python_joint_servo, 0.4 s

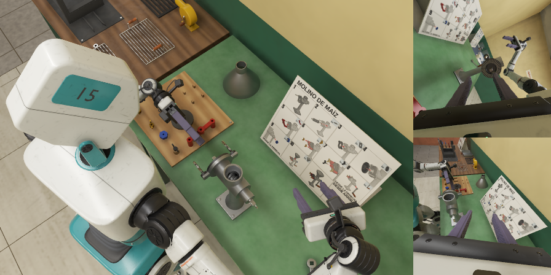R joints -29 71 76 97 -60 104 -41, 341 -468 1157, 49 59 -64, 77 -64 0, 60. L joints 26 29 -40 105 -67 62 7, 354 -61 976, -20 -97 -12, -27 -7 96, 63. Torso joints 362. Base. Camera -42 -536 2096, 33 36 -88, 62 -78 -9
right.servo_j([-0.511, 1.242, 1.328, 1.690, -1.043, 1.818, -0.724])
right.gripper.move(0.060)
left.servo_j([0.454, 0.514, -0.690, 1.838, -1.168, 1.082, 0.119])
left.gripper.move(0.063)
torso.move(0.362)
base.move(0.000, 0.000, 0.000)

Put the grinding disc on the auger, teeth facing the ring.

left.servo_j([0.465, 0.708, -0.591, 1.838, -1.313, 1.191, -0.447])
left.gripper.move(0.042)
